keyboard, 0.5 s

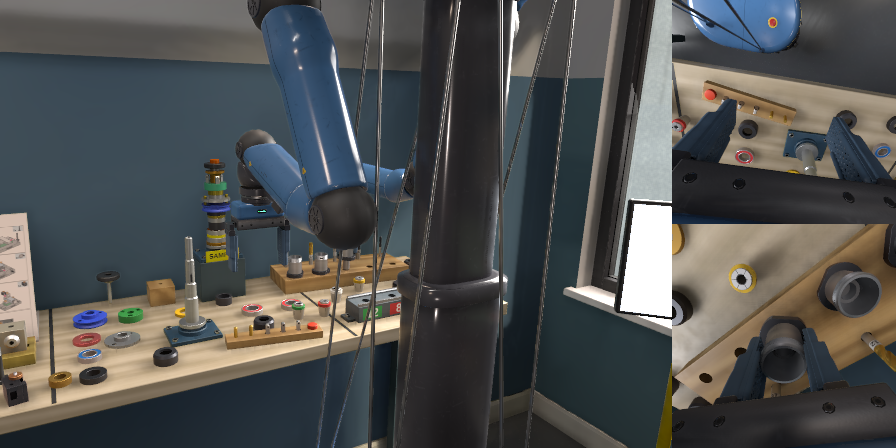R 40 439 1513, 0 100 0, -100 0 4, 40. L -149 326 1017, 0 100 0, -89 0 -46, 94. Base. Camera 548, 0 24 97, 100 -2 0

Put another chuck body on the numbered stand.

R> d67 r25 s60 q16 x10
